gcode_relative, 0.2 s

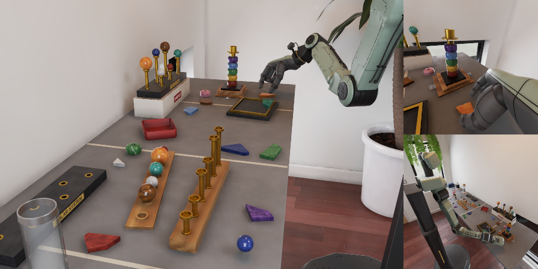R 398 -478 41, 42 27 -87, 55 -83 1, 34, tips 20 20 149, 20 93 149, 8 52 89, -13 49 79. Base. Camera 431 1057 452, 14 -91 -38, -99 -16 0

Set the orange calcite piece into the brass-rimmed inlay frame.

G91 G1 X-0.3 Y0.9 Z-7.5 A0.0 B0.0 C0.0 S33.9
